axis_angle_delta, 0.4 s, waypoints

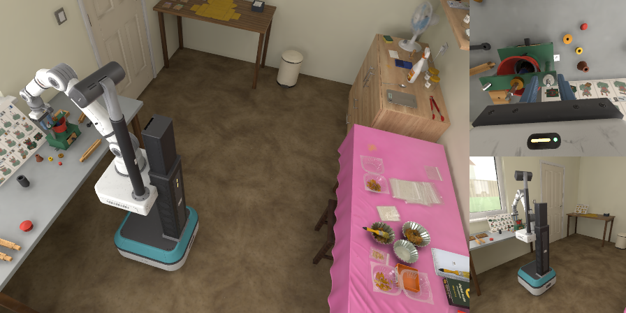R 606 -79 182, 0 0 -100, 0 100 0, 37. Base. Camera -667 831 1441, 12 -63 -77, -96 -27 7

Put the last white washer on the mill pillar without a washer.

position: -2.3 -3.0 4.5; rotation: 0.84 0.52 0.14 0.1; gripper: 3.6
base: 0.0 0.0 0.0
